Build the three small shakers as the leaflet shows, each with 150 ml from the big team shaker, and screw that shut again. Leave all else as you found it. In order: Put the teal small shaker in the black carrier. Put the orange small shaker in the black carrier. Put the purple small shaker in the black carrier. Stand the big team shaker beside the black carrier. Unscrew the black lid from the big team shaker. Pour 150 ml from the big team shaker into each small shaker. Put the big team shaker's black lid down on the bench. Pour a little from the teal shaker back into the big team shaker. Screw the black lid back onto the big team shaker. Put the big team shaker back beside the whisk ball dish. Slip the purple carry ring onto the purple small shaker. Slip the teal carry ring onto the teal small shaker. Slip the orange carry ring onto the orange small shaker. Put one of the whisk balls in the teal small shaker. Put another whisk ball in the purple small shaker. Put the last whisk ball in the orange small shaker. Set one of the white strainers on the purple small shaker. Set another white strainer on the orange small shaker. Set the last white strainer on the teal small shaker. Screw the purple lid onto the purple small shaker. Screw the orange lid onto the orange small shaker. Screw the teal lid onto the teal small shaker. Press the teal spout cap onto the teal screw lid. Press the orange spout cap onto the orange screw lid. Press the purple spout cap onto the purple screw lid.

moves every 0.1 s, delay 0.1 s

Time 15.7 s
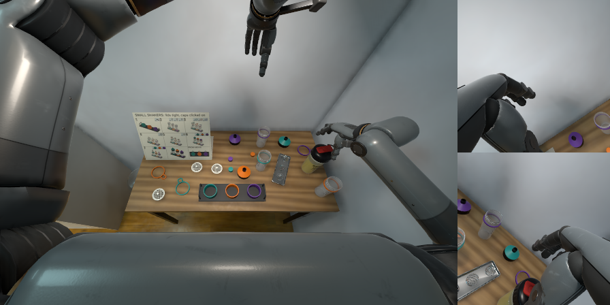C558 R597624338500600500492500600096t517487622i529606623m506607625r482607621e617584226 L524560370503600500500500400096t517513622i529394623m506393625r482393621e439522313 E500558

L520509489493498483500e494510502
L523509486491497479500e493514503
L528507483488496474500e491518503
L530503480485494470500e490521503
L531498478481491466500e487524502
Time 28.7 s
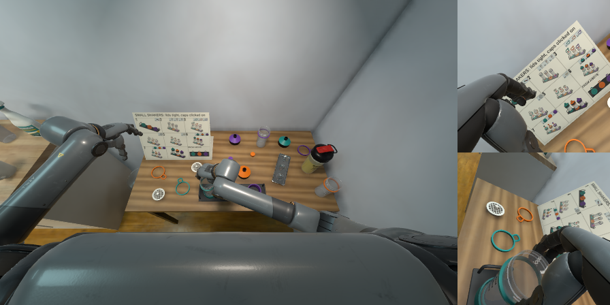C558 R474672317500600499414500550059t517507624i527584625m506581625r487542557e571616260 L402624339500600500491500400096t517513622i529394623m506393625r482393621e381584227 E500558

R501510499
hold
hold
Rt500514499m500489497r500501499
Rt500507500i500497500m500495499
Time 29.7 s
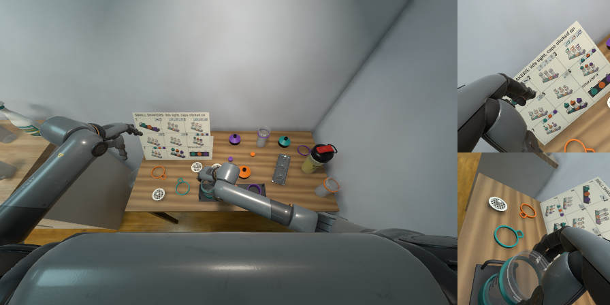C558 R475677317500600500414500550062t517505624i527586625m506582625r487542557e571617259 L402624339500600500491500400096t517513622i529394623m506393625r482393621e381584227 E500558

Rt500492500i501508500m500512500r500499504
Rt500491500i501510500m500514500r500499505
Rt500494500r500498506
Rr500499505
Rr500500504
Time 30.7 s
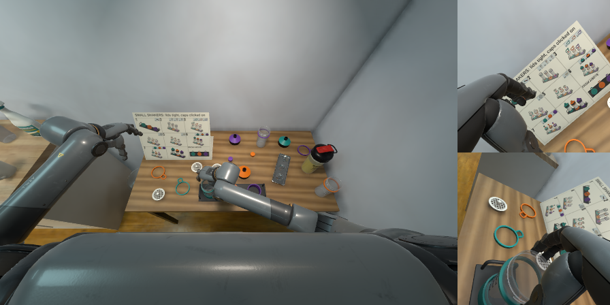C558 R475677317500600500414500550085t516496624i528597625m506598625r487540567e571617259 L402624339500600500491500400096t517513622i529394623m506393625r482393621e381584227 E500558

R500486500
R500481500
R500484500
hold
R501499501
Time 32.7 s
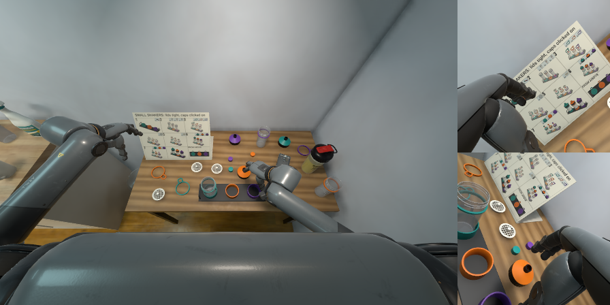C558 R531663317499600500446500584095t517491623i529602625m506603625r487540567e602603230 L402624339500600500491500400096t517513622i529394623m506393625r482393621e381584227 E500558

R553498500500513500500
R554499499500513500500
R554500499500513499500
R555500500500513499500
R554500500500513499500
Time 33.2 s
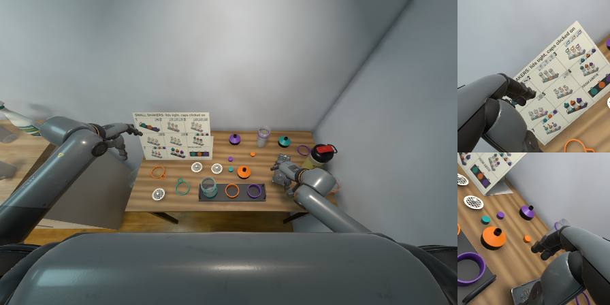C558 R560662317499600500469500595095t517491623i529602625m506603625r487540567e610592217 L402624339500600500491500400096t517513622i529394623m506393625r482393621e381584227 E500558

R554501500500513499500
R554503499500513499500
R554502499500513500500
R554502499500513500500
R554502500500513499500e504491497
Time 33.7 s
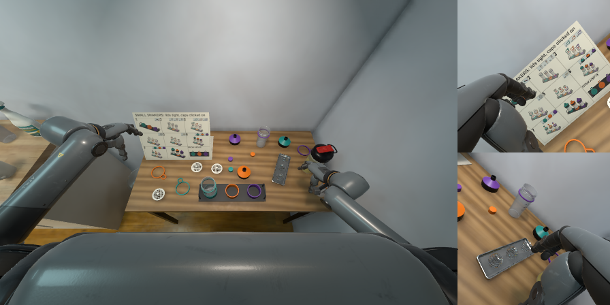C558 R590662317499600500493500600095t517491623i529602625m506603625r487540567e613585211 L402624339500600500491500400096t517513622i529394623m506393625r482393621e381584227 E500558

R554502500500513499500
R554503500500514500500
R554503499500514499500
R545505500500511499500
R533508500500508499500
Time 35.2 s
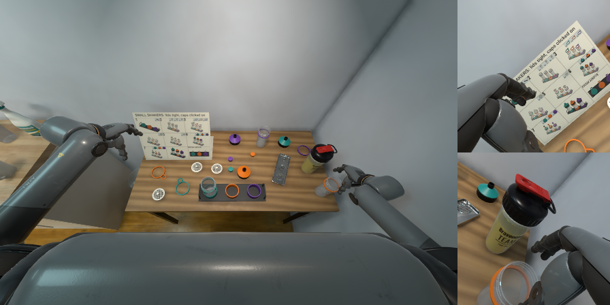C558 R629671318499600500527500596095t517491623i529602625m506603625r487540567e613586213 L402624339500600500491500400096t517513622i529394623m506393625r482393621e381584227 E500558

R500519500
R500513499
R500506499
hold
R500500500
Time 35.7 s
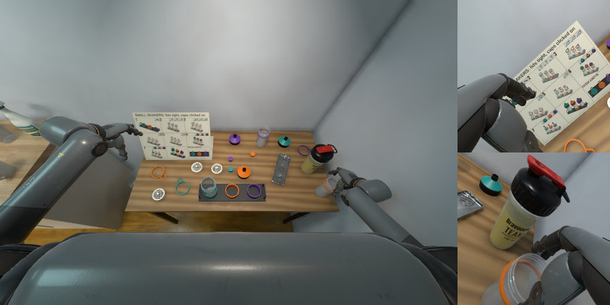C558 R629679319499600500527500596095t517491623i529602625m506603625r487540567e610591216 L402624339500600500491500400096t517513622i529394623m506393625r482393621e381584227 E500558

hold
Rt500502501i500497500m500498500
Rt500508500i499492500m500492500
Rt500512500i499489500m500489500
Rt500511500i499490500m500489500
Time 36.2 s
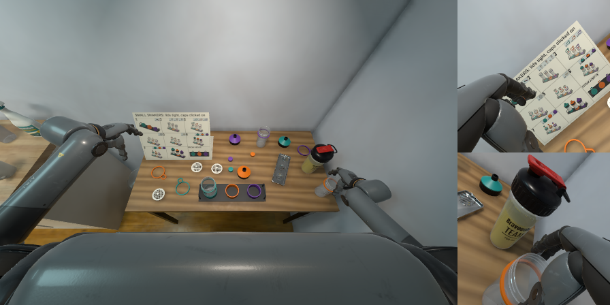C558 R629679319500600500527500596088t517494624i528598625m506600625r487540567e610591216 L402624339500600500491500400096t517513622i529394623m506393625r482393621e381584227 E500558

Rt500511500i499489500m500489500
Rt500506500i499490500m500488500
Rt500505500i500497500m500495500
Rt499500500i500501500
Rt500507500i500499500m500499499r500500499
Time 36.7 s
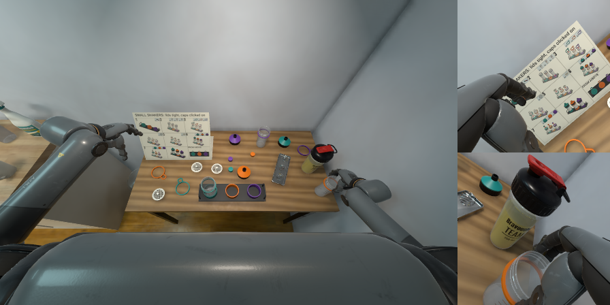C558 R629679319500600500527500596062t517506624i527585625m506584625r487540567e610591216 L402624339500600500491500400096t517513622i529394623m506393625r482393621e381584227 E500558

Rt500513500i500495500m500495499r500500497
Rt501517499i499492500m500493499
Rm500492499r500500497
Rt501516499i499491500m500491499r500500497
Rr500500497
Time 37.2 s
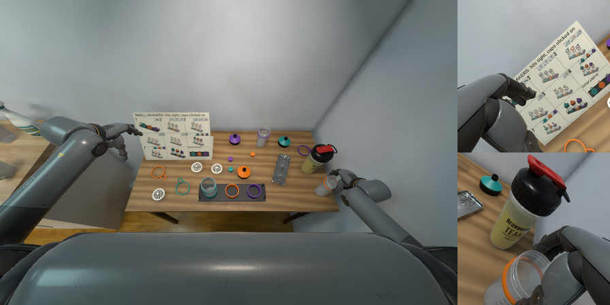C558 R629679319500600500527500596060t517509624i527585625m506584625r487540564e610591216 L402624339500600500491500400096t517513622i529394623m506393625r482393621e381584227 E500558

Ri499491499r500500497
R499498500500499500500t502516499r500500497
R491489500500497500500
R481481500500494500500r500501498
R467481500500490500500
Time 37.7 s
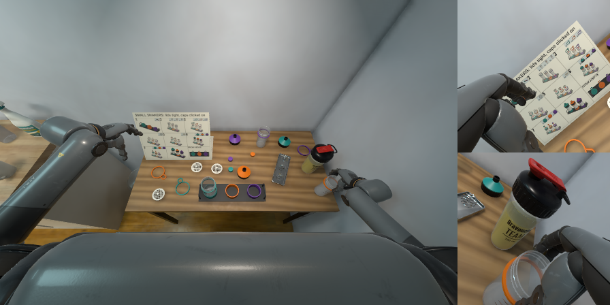C558 R627677319500600500525500597059t517508624i527585625m506584625r487540559e611590215 L402624339500600500491500400096t517513622i529394623m506393625r482393621e381584227 E500558

R455485500500487500500
R449489499500485500500r500501499
R448491500500484500500
R449491500500484500500
R449491500500484501500e507494508
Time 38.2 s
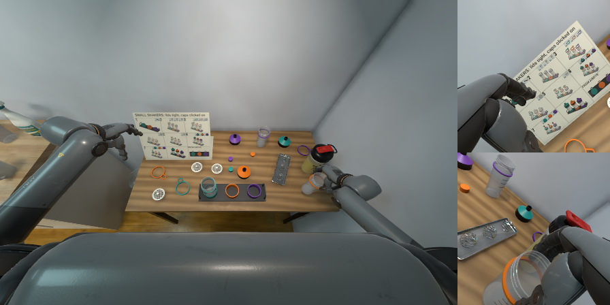C558 R604670318500600500500500600059t517508624i527585625m506584625r487542557e612586212 L402624339500600500491500400096t517513622i529394623m506393625r482393621e381584227 E500558

R449491500500484501500
R449491500500484500500
R448490500500485500500
R449490500499485501500
R448491500499484501500
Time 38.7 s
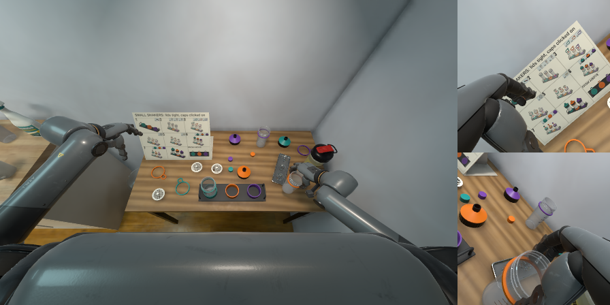C558 R575664318501600500471500596059t517508624i527585625m506584625r487542557e614586217 L402624339500600500491500400096t517513622i529394623m506393625r482393621e381584227 E500558

R449492500500484501500
R448494500500484501500
R448497500500484501500
R448499500500484501500
R447501500500484500500
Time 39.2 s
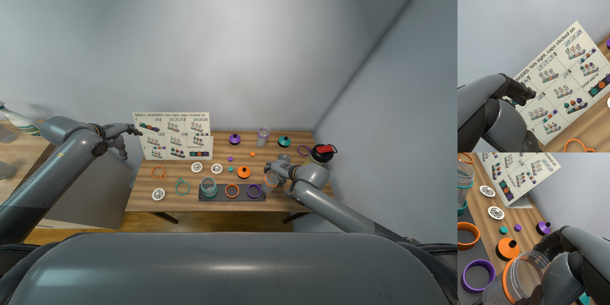C558 R547661318500600500443500582059t517508624i527585625m506584625r487542557e613591229 L402624339500600500491500400096t517513622i529394623m506393625r482393621e381584227 E500558

R448501500500485500500
R448501500500485501500
R448501500500484501500
R450502500500484501500
R460504499500488501500
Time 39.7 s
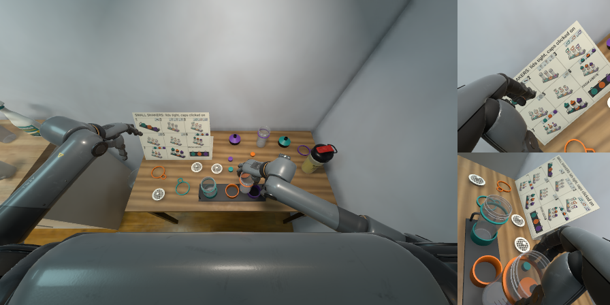C558 R518662318500600500422500562059t517508624i527585625m506584625r487542557e604602245 L402624339500600500491500400096t517513622i529394623m506393625r482393621e381584227 E500558

R472506499500492500500
R486504499500496500500
hold
hold
hold
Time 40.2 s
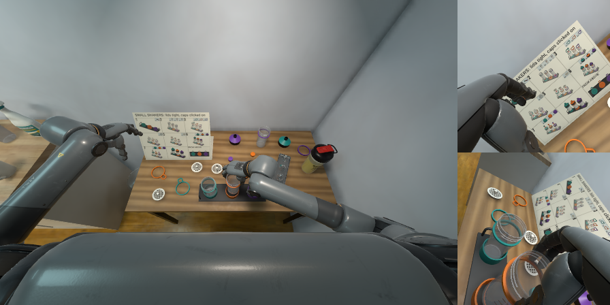C558 R505664317500600500414500551059t517508624i527585625m506584625r487542557e598606254 L402624339500600500491500400096t517513622i529394623m506393625r482393621e381584227 E500558

R498509499
R496520497
R497525497
R499524499
R500519500
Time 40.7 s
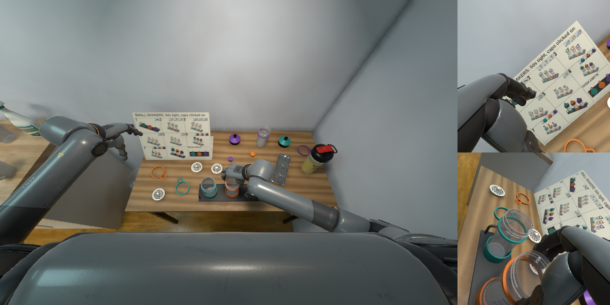C558 R504671316500600500414500551059t517508624i527585625m506584625r487542557e596607252 L402624339500600500491500400096t517513622i529394623m506393625r482393621e381584227 E500558

R501514500
R501507499
R500502499
hold
R500501500
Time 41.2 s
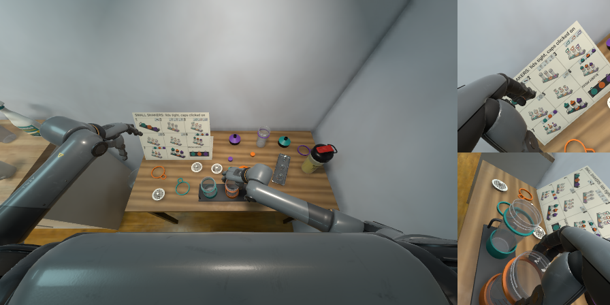C558 R504677317500600501414500551059t517508624i527585625m506584625r487542557e594609252 L402624339500600500491500400096t517513622i529394623m506393625r482393621e381584227 E500558

Rt500512499i500494500m500494499r500501499
Rt500504500i500498500m500498500r500501500
Rt500499500i500501500m500501500r500499500
Ri500501500m500502500r500499501
Rt500499500i500502500m500502500
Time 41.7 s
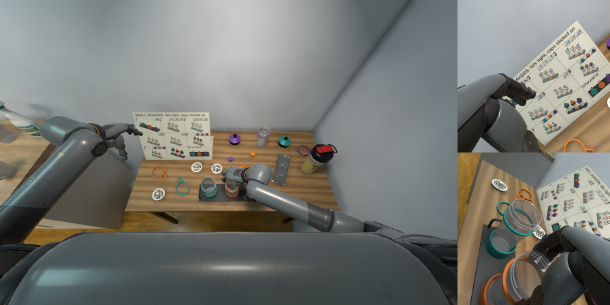C558 R504677317500600501414500551061t517507624i527585625m506584625r486543557e594609252 L402624339500600500491500400096t517513622i529394623m506393625r482393621e381584227 E500558

Rt500498500i500503500m500503500
Rt500494500i501506500m500507500r500500501
Rt500488500i501511500m500512500r500499505
Rt500491500r500499505
Rt500496500i500504500m500505500r500499506
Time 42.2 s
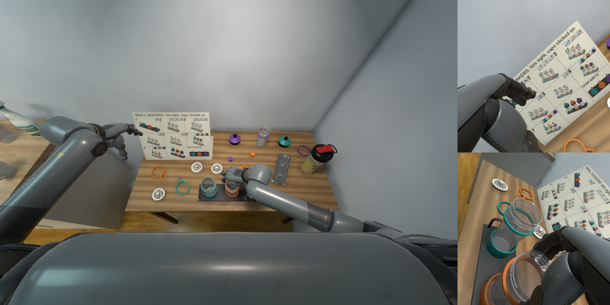C558 R504677316500600500414500551076t517500624i528593625m506592625r487541559e594609252 L402624339500600500491500400096t517513622i529394623m506393625r482393621e381584227 E500558

Rr500499505
hold
R500499500r500500502
R500495500
R500490500
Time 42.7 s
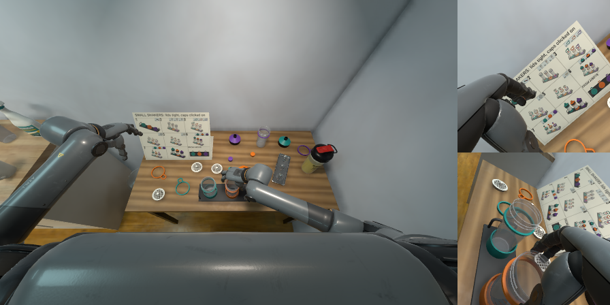C558 R504677317500600500414500551085t517496624i528597625m506597625r487540566e594609252 L402624339500600500491500400096t517513622i529394623m506393625r482393621e381584227 E500558

R500484500
R500481500
R500487500
hold
hold
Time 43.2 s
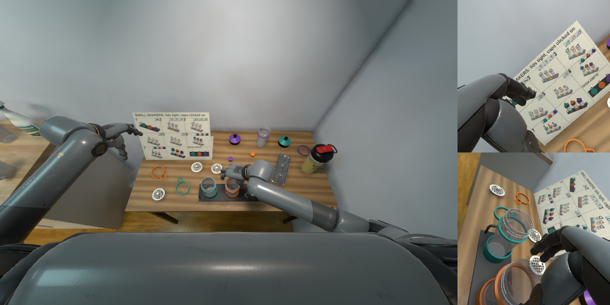C558 R504670316500600500414500551085t517496624i528597625m506597625r487540567e596607252 L402624339500600500491500400096t517513622i529394623m506393625r482393621e381584227 E500558

hold
R507496511500503500500t500495499i500504500m500505500
R514492523500506500500
R520490533500508500500i500504500
R524491539499510500500t500499500
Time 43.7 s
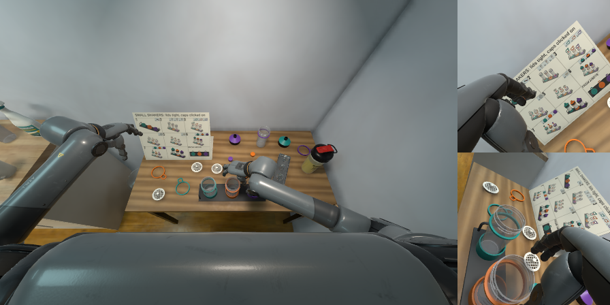C558 R507668322500600500416500555092t517492623i529601625m506601625r487540567e597607254 L402624339500600500491500400096t517513622i529394623m506393625r482393621e381584227 E500558

R526491541499511500500
R526492542500512500500
R525493542501512500500
R525494541501511500500
R525495541500511500500
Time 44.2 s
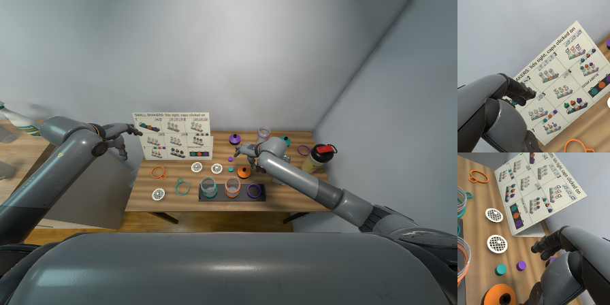C558 R520664344500600500429500571095t517491623i529602625m506602625r487540567e597604261 L402624339500600500491500400096t517513622i529394623m506393625r482393621e381584227 E500558

R526496541500511500500
R526498542500512500500
R525500542501512500500
R525501541501511499500
R525501541501511499500
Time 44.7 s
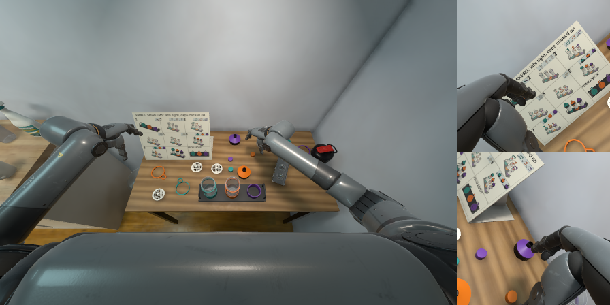C558 R534662367499600499446500584094t517491623i529602625m506602625r487540567e593602271 L402624339500600500491500400096t517513622i529394623m506393625r482393621e381584227 E500558

R525502541501511500500
R525503541500511500500
R526504541500512500500
R524504540501511500500
R519507531501508499500
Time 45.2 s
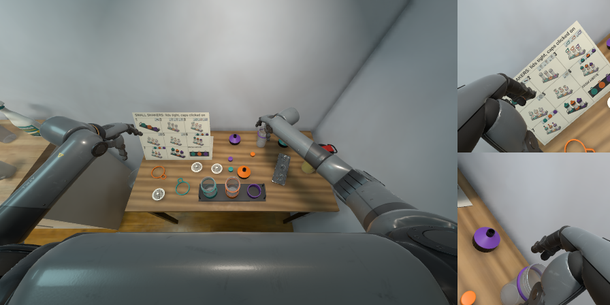C558 R548664390499600499466501594094t517491623i529602625m506602625r487540567e585598284 L402624339500600500491500400096t517513622i529394623m506393625r482393621e381584227 E500558

R512509521501506499500
R506507510
R502502503
hold
hold
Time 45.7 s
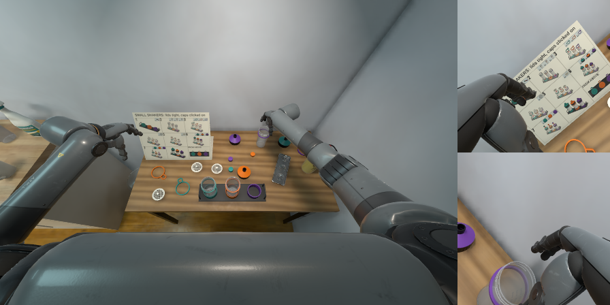C558 R555667400500600500475500597094t517491623i529602625m506602625r487540567e577595292 L402624339500600500491500400096t517513622i529394623m506393625r482393621e381584226 E500558

R499508502
R497517505
R496522505
R497523502
R499518500
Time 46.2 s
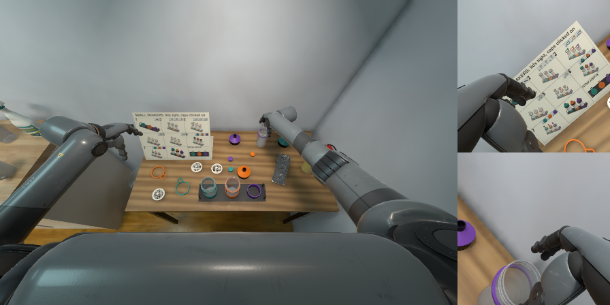C558 R554673402500600500474500597094t517491623i529602625m506602625r487540567e570594295 L402624339500600500491500400096t517513622i529394623m506393625r482393621e381584227 E500558

R500511500
R501506499
hold
hold
hold
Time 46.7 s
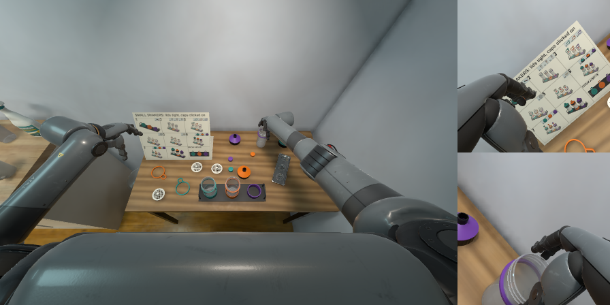C558 R554679402500600500475500597094t517491623i529602625m506602625r487540567e564592298 L402624339500600500491500400096t517513622i529394623m506393625r482393621e381584227 E500558

Rt500506500i500495500m500495500
Rt500512500i499489500m500489500
Rt500512500i499490500m500488500
Rt500511500i499491500m500488500
Rt500511500i499490500m500488500
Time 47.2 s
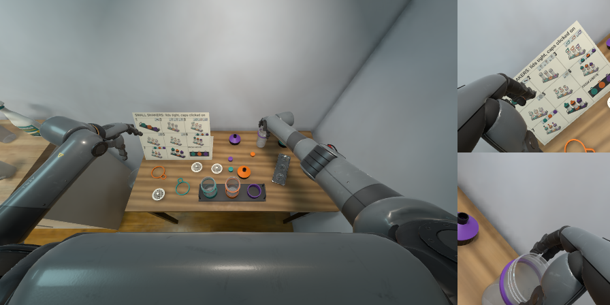C558 R554679402500600500475500597074t517502624i528592625m506592625r487540567e564592298 L402624339500600500491500400096t517513622i529394623m506393625r482393621e381584227 E500558

Rt500507500i499490500m500495500
Rt500500499i500503500m500495500
Rt500506500i500501500m500498499
Rt501513500i500498500m500495499r500500497
Rt501519499i500493499m500493498
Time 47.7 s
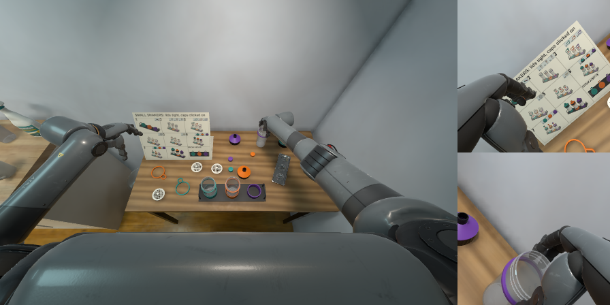C558 R554679402500600500475500597063t517507623i527588625m506584625r487540567e564592298 L402624339500600500491500400096t517513622i529394623m506393625r482393621e381584227 E500558

Rt501516499m500491499r500500497
Rt501516499i499493500m500489499r500500497
Rm500489498r500500497
Rr500500497
hold
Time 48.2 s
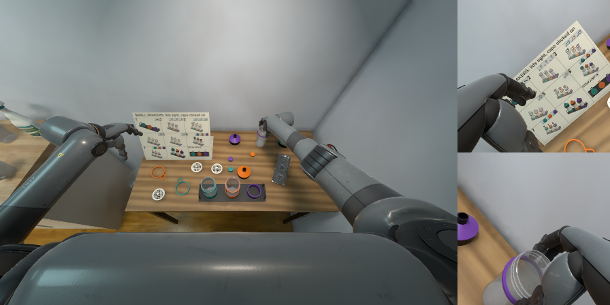C558 R554679402500600500475500597060t517509624i527587625m506585625r487540562e564592298 L402624339500600500491500400096t517513622i529394623m506393625r482393621e381584227 E500558

R498495496499499500500r500501497
R497486490500496500500e526514481
R498481481500493500500e535518472
R496482467500489500500r500501498
R492485456500485500500
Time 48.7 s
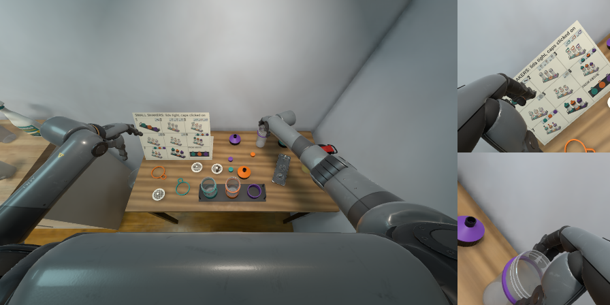C558 R552674397500600500469500595060t517509624i527586625m506585625r487541558e574597291 L402624338500600500491500400096t517513622i529394623m506393625r482393621e381584226 E500558

R490488451500483501500
R489490451499482501500
R488491451499482500500
R488491451499482501500
R489492451499482501500
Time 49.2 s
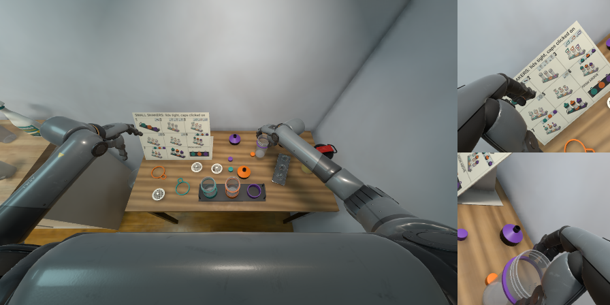C558 R547667372501600501442500581060t517509624i527586625m506585625r487542556e593602271 L402624339500600500491500400096t517513622i529394623m506393625r482393621e381584227 E500558

R489492450499482500500
R489494450499482500500
R489496451499482501500
R488497451499482501500
R488498450499482500500
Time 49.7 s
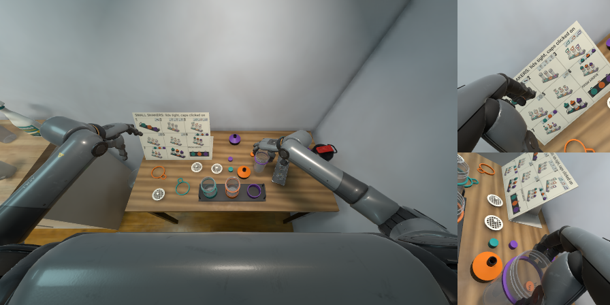C558 R541663345500600501418500557060t517509624i527586625m506585625r487542556e606597257 L402624339500600500491500400096t517513622i529394623m506393625r482393621e381584227 E500558

R489499450499482500500
R490500454498484501500
R492503464499487501500
R494506475499491500500
R497505488
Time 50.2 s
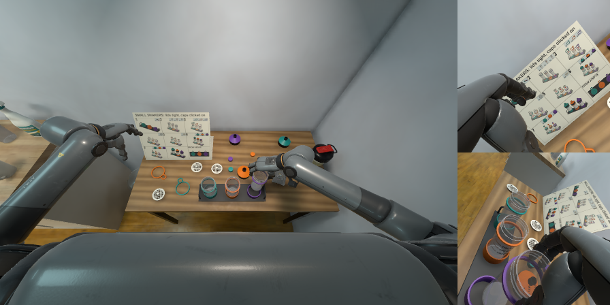C558 R536663320500600501405500530060t517509624i527586625m506585625r487542556e613591248 L402624339500600500491500400096t517513622i529394623m506393625r482393621e381584227 E500558

R499502497499499500500
hold
hold
R498509500
R496519500
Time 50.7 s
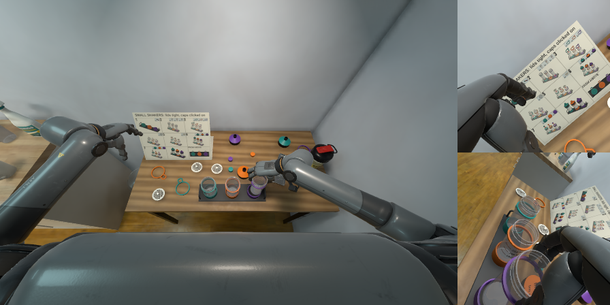C558 R535664317500600500404500527060t517509624i527586625m506585625r487542556e614591247 L402624339500600500491500400096t517513622i529394623m506393625r482393621e381584227 E500558

R497523499
R500523500
R500519500
R500513500
R500507499
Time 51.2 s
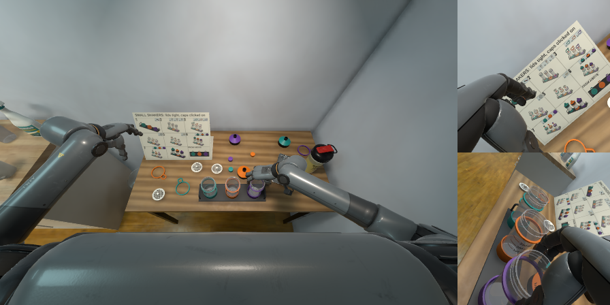C558 R534675317500600500404500527060t517509624i527586625m506585625r487542556e610596248 L402624339500600500491500400096t517513622i529394623m506393625r482393621e381584227 E500558

hold
hold
hold
Rt501508500i500497500m500495499
Rt500501500i500500501m500499500
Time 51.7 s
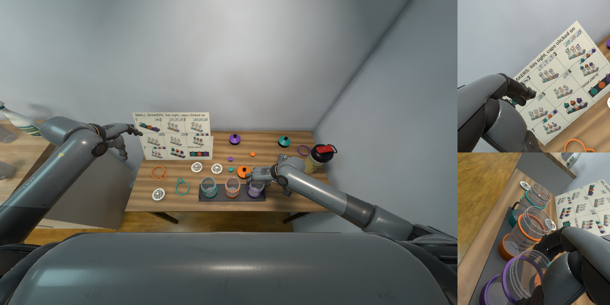C558 R534677317500600500404500527060t517509624i527586625m506585625r487542556e609596248 L402624339500600500491500400096t517513622i529394623m506393625r482393621e381584227 E500558

Rt500499500i500501500m500501500
Rt500498500i500501500m500502500
Rt500498500i500502500m500503500
Rt500497500i500503500m500503500
Rt500491500i501508500m500508500r500499504
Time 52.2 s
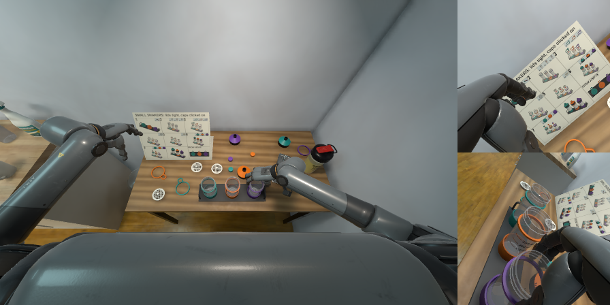C558 R534677316500600500404500527065t516507624i527589625m506587625r487542556e609596248 L402624339500600500491500400096t517513622i529394623m506393625r482393621e381584227 E500558

Rt500490500i501509500m500510500r500499505
Ri501505500r500499505
Rr500499506
Rr500499505
Rr500500504
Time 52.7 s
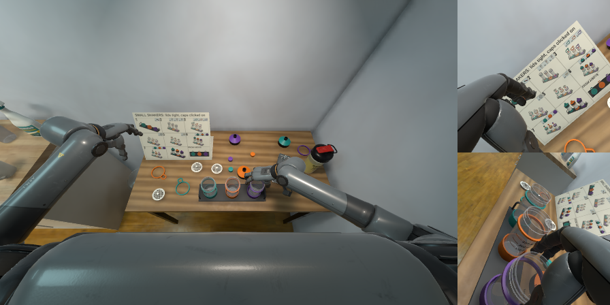C558 R534677316500600500404500527085t516496624i528597625m506598625r487540563e609596248 L402624339500600500491500400096t517513622i529394623m506393625r482393621e381584227 E500558

R500497500i500500499
R500492500
R501487500
R501482500
R500484500
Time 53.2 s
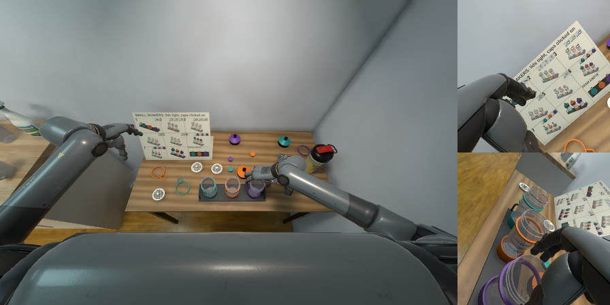C558 R534673316500600500404500527085t516496624i528597624m506598625r487540566e611594248 L402624339500600500491500400096t517513622i529394623m506393625r482393621e381584227 E500558

R500492500
hold
hold
hold
Rt500496499i501506498m500502499r500500501
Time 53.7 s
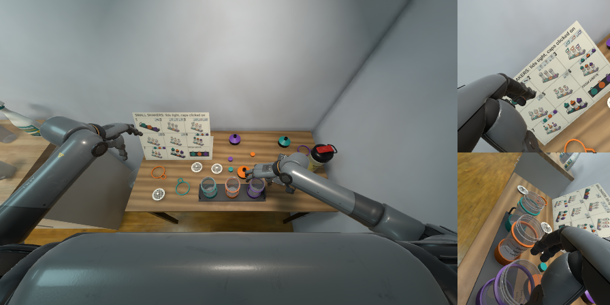C558 R534669317500600500404500527085t516496624i528597624m506598625r487540567e612593248 L402624339500600500491500400096t517513622i529394623m506393625r482393621e381584227 E500558

Rt500485496i502517493m500511496r500502515
Rt500476490i502523489m500522490r499526541
Rt501473485i503526485m500525488r495562545
Rt501482487i502517488m500522487r493586519
Rr494565496
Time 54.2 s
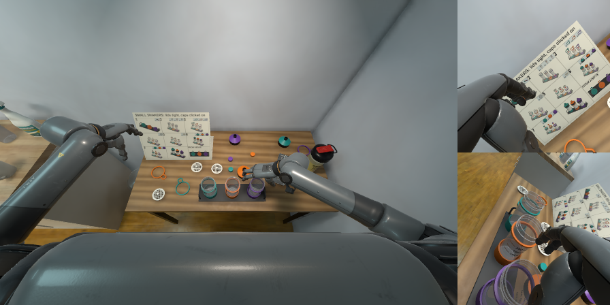C558 R534670317500600500404500527096t516472615i531621614m506618616r486564609e612594248 L402624339500600500491500400096t517513622i529394623m506393625r482393621e381584227 E500558

Rt500496496
Rr499509494
Rt500499499e502497503
Re507488512
R499499501e511479521
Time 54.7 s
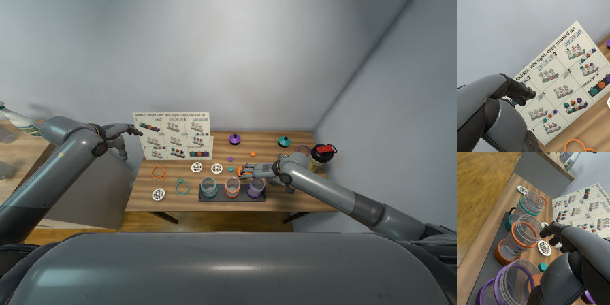C558 R534670316500600500404500527096t517463606i532629606m506631608r480630604e612593248 L402624339500600500491500400096t517513622i529394623m506393625r482393621e381584227 E500558

Re511475524
Re509474524
R500500500500499501500e507475523
Re505477522
Re503478522
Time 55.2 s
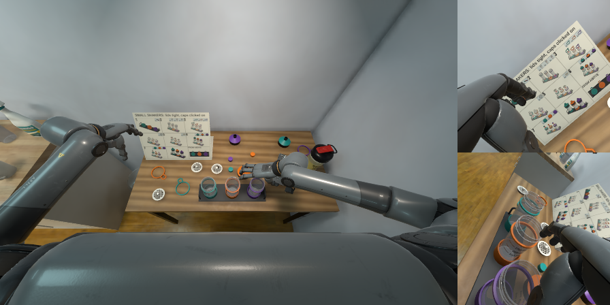C558 R534670317500600500404500526096t517463606i532629606m506631608r480630604e617581260 L402624339500600500491500400096t517513622i529394623m506393625r482393621e381584227 E500558

R500499500500500500500e501479521
Re499481519
Re499487513
hold
hold
